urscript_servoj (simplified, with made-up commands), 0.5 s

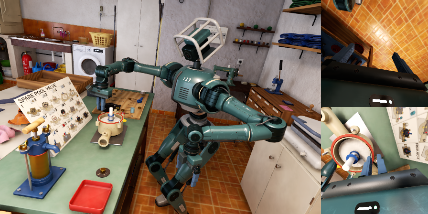R joints 97 22 -93 73 -86 91 5, 555 -109 970, 4 -2 -100, 72 -70 4, 15. L joints 99 99 -115 129 -101 79 -149, 281 403 853, 0 0 -100, 0 100 0, 110. Torso joints 361. Base. Camera 737 931 1437, -44 -81 -38, -90 43 12
right: servoj([1.6876, 0.3836, -1.6235, 1.2758, -1.5065, 1.5841, 0.0904])
right: rq_move(219)
left: servoj([1.7362, 1.7354, -2.0039, 2.2538, -1.7643, 1.3799, -2.5981])
left: rq_move(0)
set_torso([0.361])
set_base([0.000, 0.000, 0.0000])

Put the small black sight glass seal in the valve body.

right: servoj([1.7254, 0.7071, -1.6457, 1.5458, -1.4896, 1.5912, 0.1550])
right: rq_move(209)
left: servoj([1.7374, 1.7363, -2.0021, 2.2548, -1.7630, 1.3825, -2.5983])
set_base([0.000, 0.000, -0.0001])
